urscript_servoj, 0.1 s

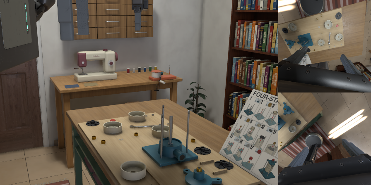R joints -19 135 28 111 -73 39 136, 414 -429 542, 1 0 -100, 0 -100 0, 110. L joints 140 41 -134 100 -77 34 139, 491 393 505, 1 -1 -100, 0 100 -1, 110. Torso joints 932. Base. Camera 548 -987 579, -4 97 -26, 100 4 0
servoj([-0.3351, 2.3584, 0.4899, 1.9445, -1.2780, 0.6831, 2.3804]) # right
rq_move(0) # right
servoj([2.4506, 0.7186, -2.3395, 1.7514, -1.3492, 0.5900, 2.4194]) # left
rq_move(0) # left
set_torso([0.932])
set_base([0.000, 0.000, 0.0000])

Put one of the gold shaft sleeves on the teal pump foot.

servoj([-0.3420, 2.3560, 0.4816, 1.9296, -1.2780, 0.6819, 2.3637]) # right
servoj([2.4430, 0.7019, -2.3354, 1.7411, -1.3481, 0.5955, 2.4236]) # left
set_base([0.042, -0.002, -0.0792])
